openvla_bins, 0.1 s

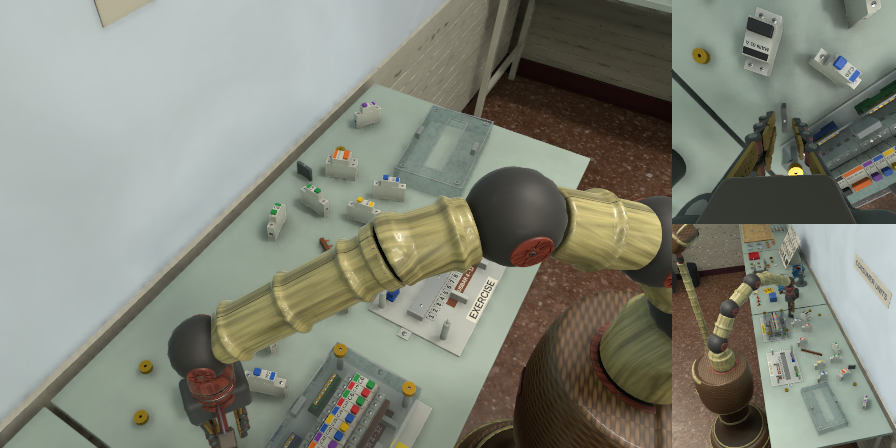R -175 344 906, -1 67 74, 92 -28 27, 27. Base. Camera 975, 0 -67 -74

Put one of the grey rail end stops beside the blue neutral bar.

128 131 132 128 128 128 52 128 128 128
